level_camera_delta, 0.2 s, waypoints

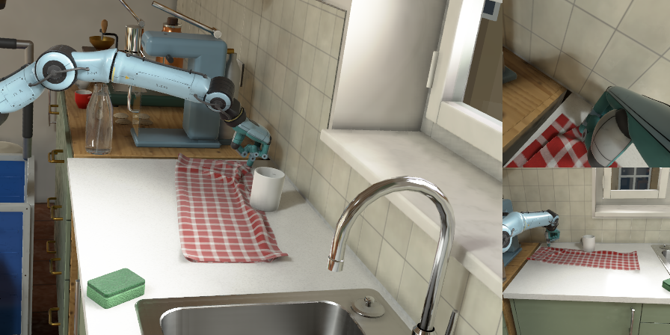R 74 688 1957, 0 99 14, 93 -5 37, 0, tips 25 53 96, 20 57 148, 8 52 88, -12 48 78, -26 46 71. Camera 711, 4 34 94, 99 -11 0

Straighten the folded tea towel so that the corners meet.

R499508501t500500500i501500500m500500500r500500500l500499501
